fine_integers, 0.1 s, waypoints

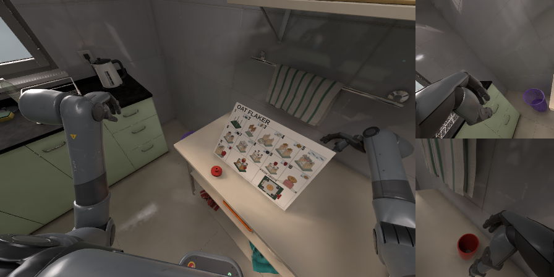R 669 -492 100, 10 41 -91, 97 -23 0, 84, tips 17 -3 124, 28 96 125, 6 97 125, -13 40 66. L 501 420 317, 32 10 -94, -91 -24 -34, 14, tips 16 -31 123, 25 -62 124, 6 -62 124, -13 -40 66. Base. Camera 130 12 648, 67 11 -73, 16 -99 0
66893,-49233,10036,-22213,-17561,-4988,8367,1659,-339,12398,2811,9633,12470,560,9723,12477,-1311,4027,6644,50113,42031,31669,-22533,17360,-2859,1412,1617,-3142,12344,2488,-6209,12433,560,-6198,12391,-1309,-3997,6624,0,0,0

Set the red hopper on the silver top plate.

67251,-49261,9979,-22227,-17639,-5024,8383,1671,-291,12376,2821,9636,12468,560,9774,12480,-1309,4027,6634,49918,42112,31709,-22526,17357,-2861,1431,1626,-3065,12347,2522,-6211,12433,560,-6152,12391,-1317,-3995,6596,-5,0,-13
